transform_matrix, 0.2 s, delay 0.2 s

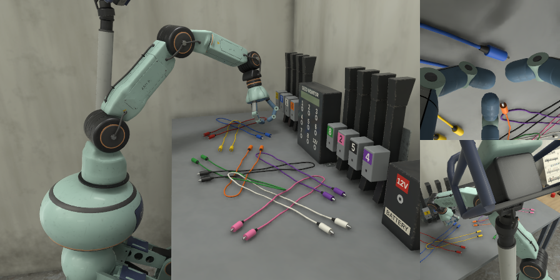R 539 189 52, 15 -32 -94, 38 -86 35, 18, tips 0 -3 134, 21 12 132, -21 12 132. Base. Camera 197 -1059 447, 9 94 -33, 99 -12 -6
matrix: 0.912 0.382 0.147 0.539 0.409 -0.855 -0.318 0.189 0.004 0.351 -0.937 0.052; gripper: 0.018; thumb: 0.000 -0.003 0.134; index: 0.021 0.012 0.132; middle: -0.021 0.012 0.132
base: 0.000 0.000 0.000

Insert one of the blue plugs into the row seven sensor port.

gripper: 0.035; thumb: 0.000 0.029 0.103
